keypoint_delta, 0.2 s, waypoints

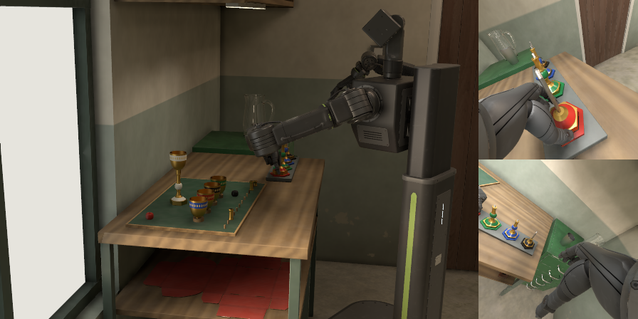R 451 365 2628, 0 100 0, -90 0 43, 81, tips 13 -10 103, 18 89 104, 3 90 105, -11 90 102, -24 88 86. L 166 598 2346, 35 93 -6, -17 0 -99, 31, tips 12 -10 104, 13 -68 105, 6 -38 52, -9 -36 47, -18 -35 43. Base. Camera 1394, 0 23 97, 100 -1 0

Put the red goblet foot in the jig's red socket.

R500500500500500500500500500t500500500 L500503500502499515497499485t502476495i501524495m500500500r500500500l500500500 B500500500
